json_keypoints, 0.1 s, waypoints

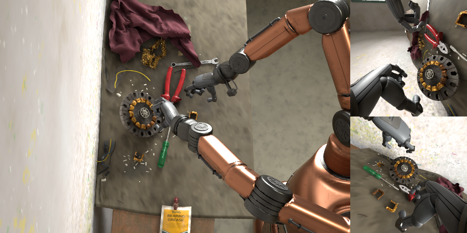R 469 -337 90, 8 36 -93, 97 -22 0, 30, tips 13 10 91, 13 69 91, 5 36 62, -8 34 55. L 615 -251 144, 70 -6 -71, -11 97 -19, 35, tips 13 -7 93, 12 -72 94, 5 -36 62, -8 -34 56. Camera 583 485 1803, -2 -41 -91, -100 -1 2
{"right": {"points": [458.6, -380.7, 201.1, 444.4, -331.4, 89.8, 493.1, -342.5, 89.8], "thumb": [12.7, 10.0, 90.7], "index": [12.9, 68.7, 91.4], "middle": [5.5, 36.3, 62.3], "ring": [-8.3, 34.2, 55.3]}, "left": {"points": [530.7, -243.9, 229.9, 611.5, -224.3, 139.1, 617.8, -277.7, 149.8], "thumb": [12.9, -6.7, 92.7], "index": [12.2, -71.8, 93.9], "middle": [4.7, -36.4, 62.3], "ring": [-8.5, -33.8, 55.7]}}

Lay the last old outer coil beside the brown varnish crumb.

{"right": {"points": [455.6, -380.6, 203.7, 441.6, -331.3, 92.3, 491.4, -342.7, 92.7], "thumb": [12.6, 9.0, 91.1], "index": [12.9, 68.9, 91.4], "middle": [5.7, 37.0, 60.7], "ring": [-8.3, 34.0, 54.7]}, "left": {"points": [529.2, -243.1, 231.6, 610.0, -223.4, 140.8, 616.2, -276.8, 151.4], "thumb": [12.8, -6.1, 92.7], "index": [12.2, -71.6, 93.9], "middle": [5.6, -36.5, 62.6], "ring": [-8.5, -33.8, 55.1]}}
